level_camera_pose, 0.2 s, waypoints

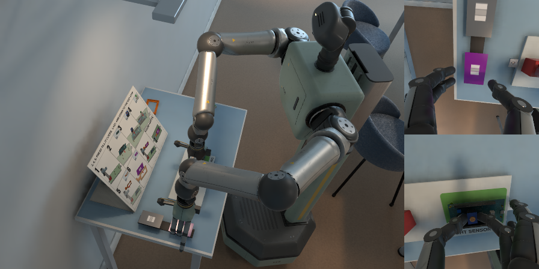R 64 1236 837, 3 100 7, 25 -8 97, 15, tips 0 -16 144, 23 77 145, 0 17 147, -23 78 145. L 19 1191 547, -2 100 -5, 25 6 97, 62, tips 0 41 145, 23 -39 147, 0 -39 147, -23 -103 129. Base. Camera 2037, 6 78 63, 100 -7 0
R516809459503600507525492597015t500500500i500500500m500500500r500500500 L505798387498600495525506597062t500500500i500500500m500500500r500500500 B500500500

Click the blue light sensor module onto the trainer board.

R516809459503600508524492597022t500495500i500502499m500505500r500502499 L505798387499600494525506597061r500501500
